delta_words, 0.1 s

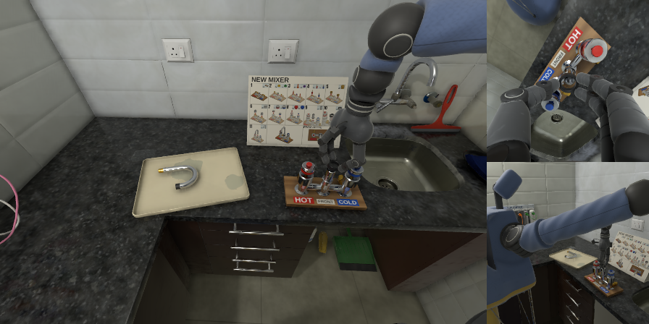R 286 450 466, 0 100 0, -51 0 86, 28, tips 0 -27 176, 15 24 178, -15 24 178. Base. Head -6 44. Camera 619, 0 70 72, 100 0 0

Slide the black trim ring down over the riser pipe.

R down 4 away 1 close 15t500507498i500494498m500494498 B500500500 E501500
